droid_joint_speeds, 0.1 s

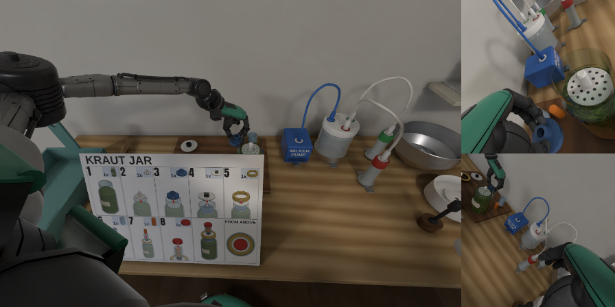R joints 94 78 -66 112 104 -75 -9, 447 -263 382, 1 0 -100, 71 70 0, 96, tips 15 -12 123, 21 106 124, 4 106 125, -13 107 122, -28 104 102. L joints 96 63 -112 88 107 -35 -26, 553 294 129, 1 1 -100, -77 64 0, 17, tips 15 -31 124, 24 -65 125, 6 -62 126, -10 -43 56, -22 -42 51. Torso joints 299. Base. Head 30 42. Camera 103 42 575, 59 37 -72, 50 -87 -4

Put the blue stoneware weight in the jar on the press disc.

[0.01, 0.00, 0.00, 0.00, 0.00, -0.01, 0.01, 0.00, 0.000, 0.000, 0.000, 0.000, 0.000, 0.000, 0.000, 0.000, 0.000, 0.000, 0.000, 0.000, 0.000, 0.000, 0.000, 0.49, 0.18, 0.08, 0.37, -0.18, -0.47, 0.42, 0.98, 0.008, 0.011, -0.001, 0.000, 0.000, 0.000, 0.000, 0.000, 0.000, 0.000, 0.000, 0.000, 0.000, 0.000, 0.000, -0.002, 0.000, 0.000, 0.00, 0.00, 0.00]
